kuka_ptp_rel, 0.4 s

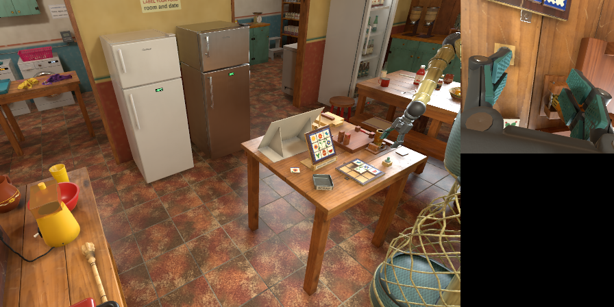R joints 108 43 40 142 43 52 39, 487 -121 141, 30 19 -94, 93 -27 24, 76. Torso joints 834. Base. Camera -77 1477 1001, 68 -51 -53, -62 -78 -5

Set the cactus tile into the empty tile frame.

PTP_REL {A1 10.69, A2 13.29, A3 -16.89, A4 -2.93, A5 10.12, A6 -18.46, A7 -22.99}
SET_torso({t1 -0.9})
